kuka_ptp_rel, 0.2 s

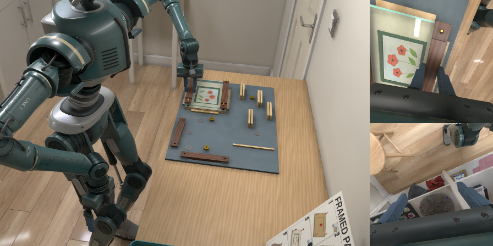R joints 71 87 -123 129 -130 54 -123, 222 -352 16, 0 -1 -100, 1 100 -1, 110. L joints 64 91 -104 129 -120 58 -32, 263 374 58, 5 1 -100, -98 -20 -5, 27. Torso joints 459. Base. Camera 702 -1020 1003, -25 75 -61, 94 34 4

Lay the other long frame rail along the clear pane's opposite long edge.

L: PTP_REL {A1 -0.04, A2 -1.28, A3 0.15, A4 -1.70, A5 2.16, A6 0.54, A7 -1.26}
L: GRIP(1.4)
